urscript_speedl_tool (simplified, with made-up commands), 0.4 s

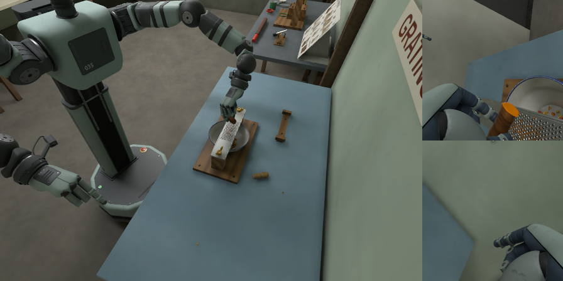R -273 489 249, 39 91 -14, 85 -42 -33, 60, tips 13 -10 103, 14 88 104, 5 37 63, -8 34 56. L 82 605 651, 19 95 -23, 77 0 64, 7, tips 13 -28 104, 14 -56 105, 5 -38 53, -8 -36 47. Base. Camera 751, 1 75 66, 100 -1 0

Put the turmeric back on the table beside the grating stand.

right: speedl(in_tool([0.001, 0.000, 0.000, 0.00, 0.00, 0.00]), a=5)
right: rq_move(64)
right: set_thumb([0.000, 0.000, 0.000])
right: set_index([0.000, 0.000, 0.000])
right: set_middle([0.000, 0.000, 0.000])
right: set_ring([0.000, 0.000, 0.000])
left: speedl(in_tool([0.008, -0.016, 0.001, -0.03, 0.00, -0.11]), a=5)
left: rq_move(255)
left: set_thumb([0.000, 0.000, 0.000])
left: set_index([0.000, 0.000, 0.000])
left: set_middle([0.000, 0.000, 0.000])
left: set_ring([0.000, 0.000, 0.000])
set_base([0.000, 0.000, 0.000])
